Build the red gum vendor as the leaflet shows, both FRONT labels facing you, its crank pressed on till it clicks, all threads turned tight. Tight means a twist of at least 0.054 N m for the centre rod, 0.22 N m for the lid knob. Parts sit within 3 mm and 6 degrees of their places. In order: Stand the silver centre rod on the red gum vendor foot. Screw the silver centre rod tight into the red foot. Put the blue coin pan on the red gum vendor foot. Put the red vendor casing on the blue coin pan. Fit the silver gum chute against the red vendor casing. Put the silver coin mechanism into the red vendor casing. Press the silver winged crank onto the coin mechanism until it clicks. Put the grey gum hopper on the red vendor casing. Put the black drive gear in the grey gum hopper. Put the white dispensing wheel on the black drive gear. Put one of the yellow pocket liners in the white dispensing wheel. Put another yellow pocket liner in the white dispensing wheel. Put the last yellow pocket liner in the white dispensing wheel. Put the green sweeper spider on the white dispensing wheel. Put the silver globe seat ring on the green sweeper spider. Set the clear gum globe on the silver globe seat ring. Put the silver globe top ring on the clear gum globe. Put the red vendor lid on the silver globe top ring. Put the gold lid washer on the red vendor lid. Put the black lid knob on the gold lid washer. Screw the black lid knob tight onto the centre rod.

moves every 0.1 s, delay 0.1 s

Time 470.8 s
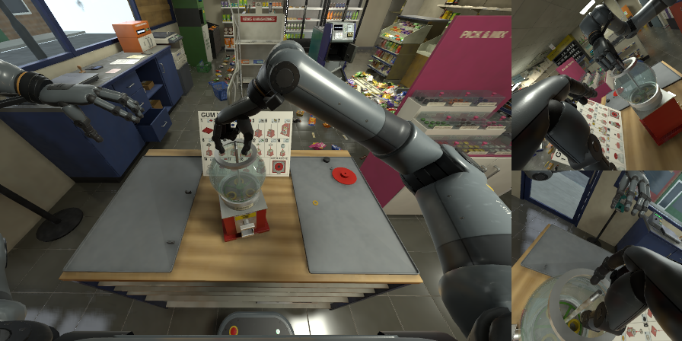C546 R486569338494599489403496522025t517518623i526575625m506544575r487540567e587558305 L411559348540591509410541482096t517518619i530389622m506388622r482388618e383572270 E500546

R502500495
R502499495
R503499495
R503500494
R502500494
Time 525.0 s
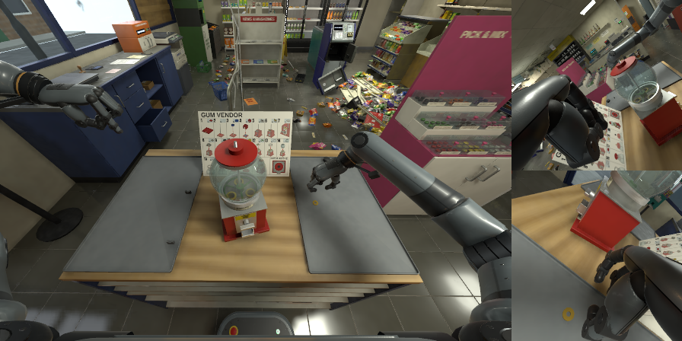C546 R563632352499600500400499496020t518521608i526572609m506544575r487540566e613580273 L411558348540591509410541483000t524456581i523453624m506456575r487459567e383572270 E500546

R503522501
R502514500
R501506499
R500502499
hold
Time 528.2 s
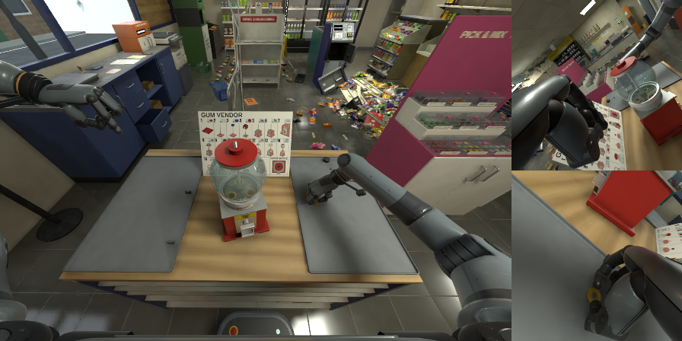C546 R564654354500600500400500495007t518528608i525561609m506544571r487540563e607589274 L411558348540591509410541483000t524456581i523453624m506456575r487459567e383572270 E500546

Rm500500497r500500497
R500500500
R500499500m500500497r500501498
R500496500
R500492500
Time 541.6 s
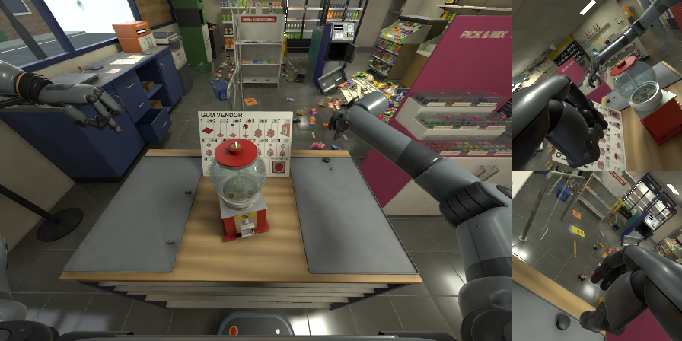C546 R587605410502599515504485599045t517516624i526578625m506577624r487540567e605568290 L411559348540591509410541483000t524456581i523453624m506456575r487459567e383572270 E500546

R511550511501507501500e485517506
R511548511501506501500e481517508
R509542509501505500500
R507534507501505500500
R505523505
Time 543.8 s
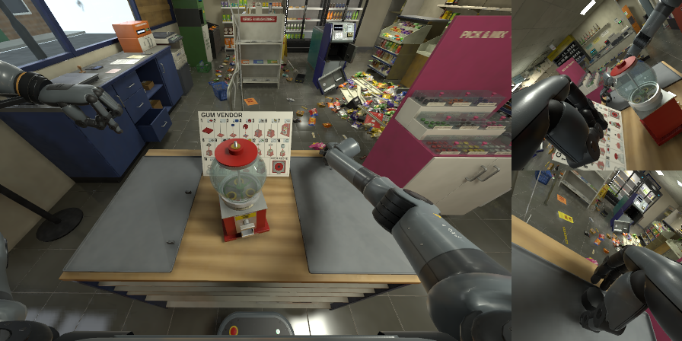C546 R594649417503599517519483597042t517517624i526576625m506577624r487540567e582583299 L411559348540591509410541483000t524456581i523453624m506456575r487459567e383572270 E500546

Rt500505500i499494500m500495500
Rt500504500i499494500m500495500
Rt500504500i499494500m500495500
Rt500504500i499494500m500495500
Rt500500499i500499499m500495500
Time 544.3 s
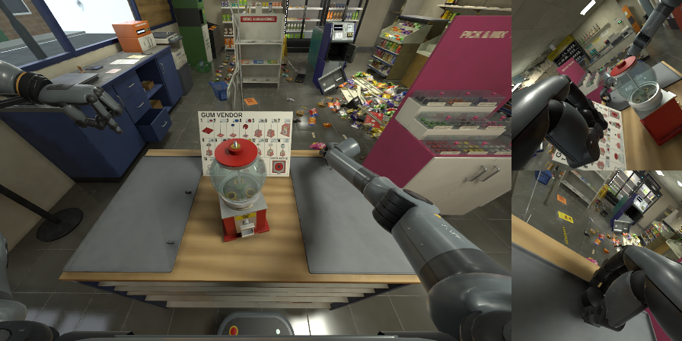C546 R594649417503599517519483597029t517523624i525568625m506569624r487540567e582583299 L411559348540591509410541483000t524456581i523453624m506456575r487459567e383572270 E500546

Rt500504499i500497499m500499500
Rt501511497i500495498m500498498r500500498
Rt501517497i499493499m500496498r500500497
Rt501513498i500494499m500496499
Rm500496499r500500497
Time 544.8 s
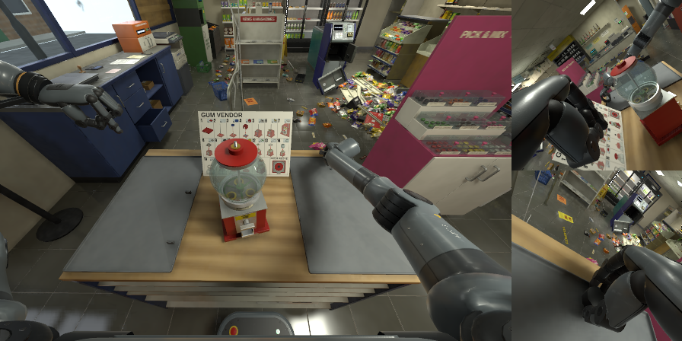C546 R594649417503599517519483597026t517525623i525568625m506568624r487540565e582583299 L411559348540591509410541483000t524456581i523453624m506456575r487459567e383572270 E500546

Ri499493498m500495498r500500497
Rt501511497
Rr500500497
hold
hold
R500497499t502511498m500496499r500501497
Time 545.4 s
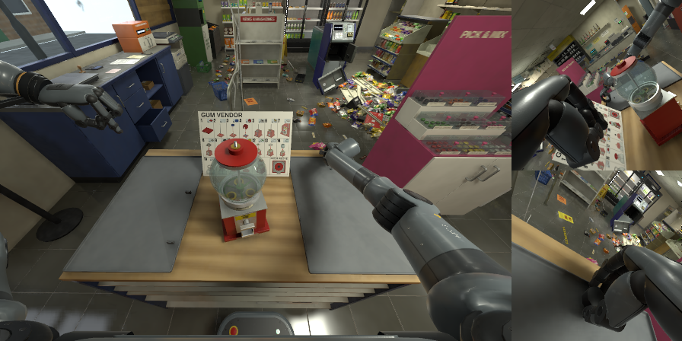C546 R594649417503599517519483597026t516525623i525567625m506567624r487540560e582583299 L411559348540591509410541483000t524456581i523453624m506456575r487459567e383572270 E500546

R500493500
R500485500
R500479500
R500480499t501512497r500501499
R501485499
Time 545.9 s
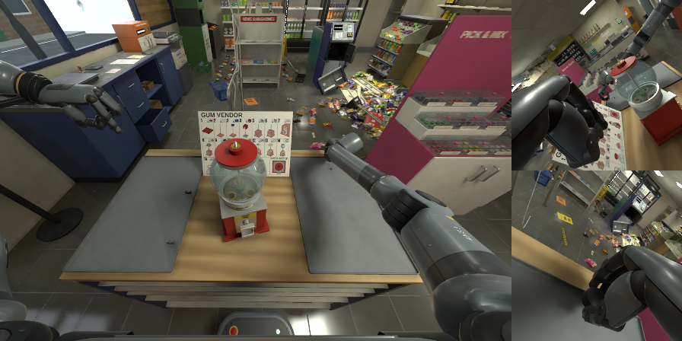C546 R594642417503598517519483597026t517525624i525567625m506567624r487541557e586581297 L411559348540591509410541483000t524456581i523453624m506456575r487459567e383572270 E500546

R501492500t502513497r500501499
R500498500500499500500r500501500
Rm500495498
Ri499493499
Rt501514497
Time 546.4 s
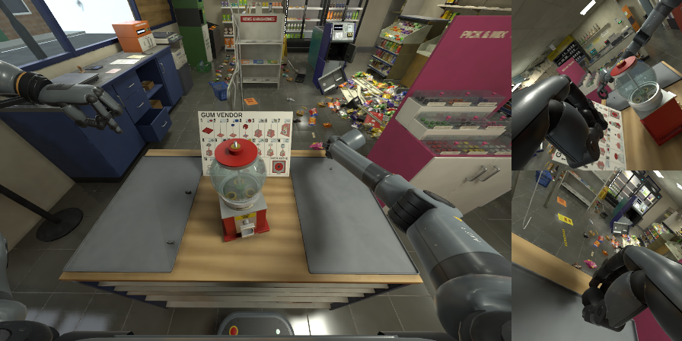C546 R594639417503598517518483597026t517525624i525567625m506567624r486543556e589580296 L411559348540591509410541483000t524456581i523453624m506456575r487459567e383572270 E500546

R500497500e501495501 L500497500
R500491500i499492498e501489501 L500491500e499490499
R500485500e501485500 L500486499e499484498
R500481499e501482500 L500481499e499481499
R500476499e502479499 L500476499e500479501
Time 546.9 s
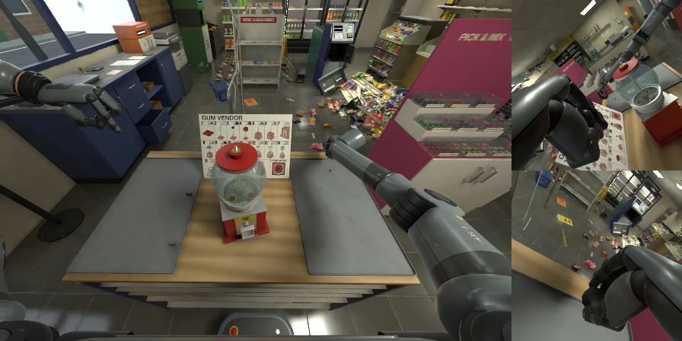C546 R594638417503598517518483597026t517525624i525567625m506568624r486543557e589581296 L411558347540591509410541483000t524456581i523453624m506456575r487459567e383573270 E500546

R500475499e502478499 L500475500e500478501
R500476500e501478500 L500476500e500478501
R500479500e500480500 L500479500e500480500
R500480500e500480500 L500480500e500481500
R499481500e499480500 L500481500e500481499
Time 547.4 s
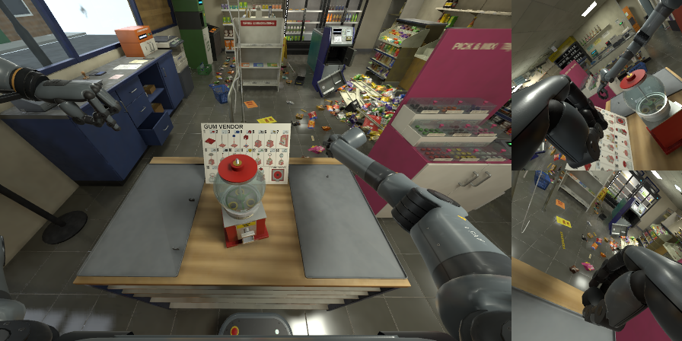C546 R594637417503598517518483597026t517525624i525567625m506568624r486543557e590580296 L411557348540591509410541482000t524456581i523453624m506456575r487459567e383572270 E500546

R500480500e499480500 L500481499e500481499
R500480499e500480500 L501480499e500480499
R500479499e500479500 L501479500e500479499
R500478500e500478500 L500479500e500478500
R500478500e500478501 L500478500e500479500
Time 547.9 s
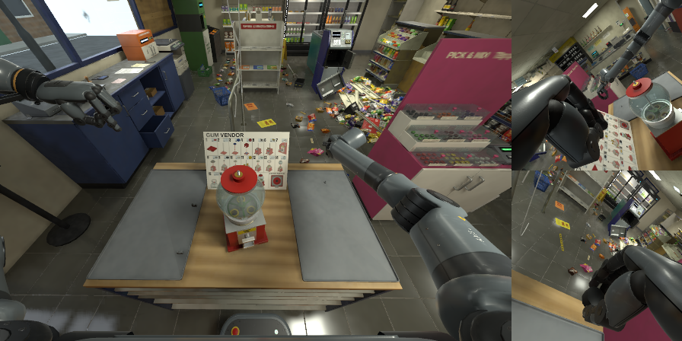C546 R594637417503598517518483597026t517525624i525567625m506568624r486543557e590581296 L411557348540591509410541483000t524456581i523453624m506456575r487459567e383572270 E500546

R500478500e500479500 L500478500e500479500
R500480500e500479500 L500479500e500479500
R500481500e499480500 L500480499e500480499
R500480500e499480500 L500481499e500481499
R500482499e499480500 L500482500e500481499
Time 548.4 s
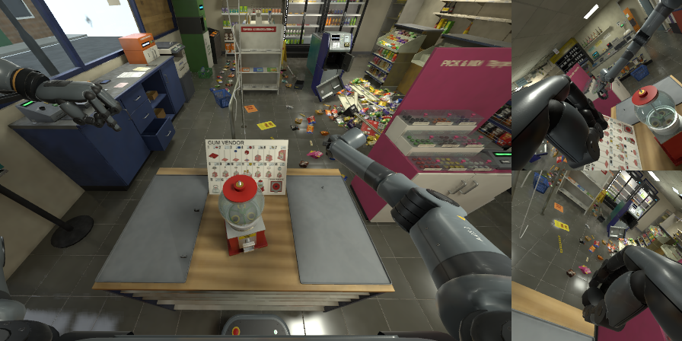C546 R594637417503598517518483597026t517525624i525567625m506568624r486543557e590580296 L411557347540591509410541483000t524456581i523453624m506456575r487459567e383572270 E500546

R500487499e497483501 L500487500e500484498
R500494500e498491501 L500494500
R500498500
hold
hold
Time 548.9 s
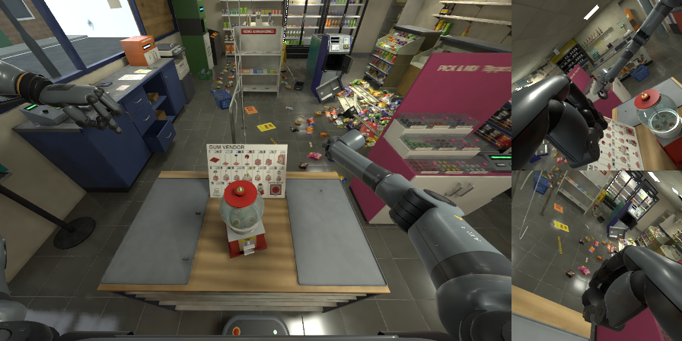C546 R594639417503598517518483597026t517525624i525567625m506568624r486543557e589580297 L411559348540591509410541483000t524456581i523453624m506456575r487459567e383572270 E500546

hold
hold
R498497497500499500500
R495495493500496500500
R491493488500492500500
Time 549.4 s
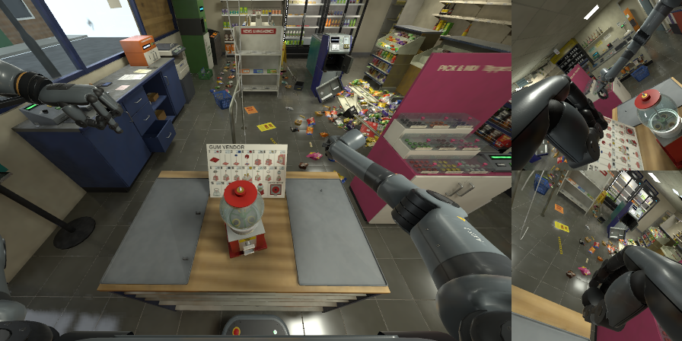C546 R593638416503598517516483597026t517525624i525567625m506568624r486543557e590580296 L411559348540591509410541483000t524456581i523453624m506456575r487459567e383572270 E500546

R487490483500489500500
R483487477500486500500t503515497m500495499
R480485474500484500500t503516496i499491498
R478483472499482499500 L500499499
R477483471499481499500m500494498
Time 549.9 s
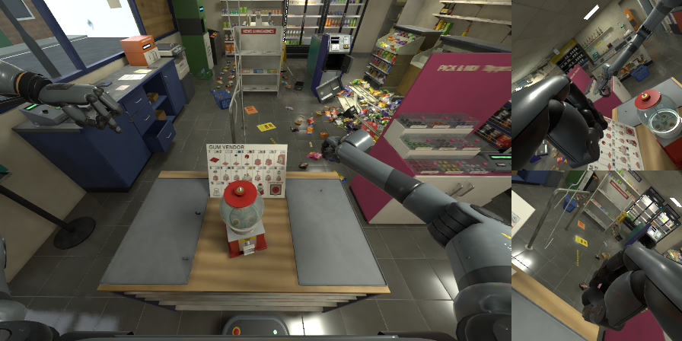C546 R584632405500598518492482598026t518525624i525567625m506568624r486543557e603578286 L411558348540591509410541483000t524456581i523453624m506456575r487459567e383572270 E500546

R476483470499481500500i499491497
R476484471499481501500
R477484473499481500500e515480488
R477485474499482500500
R477486476499482500500
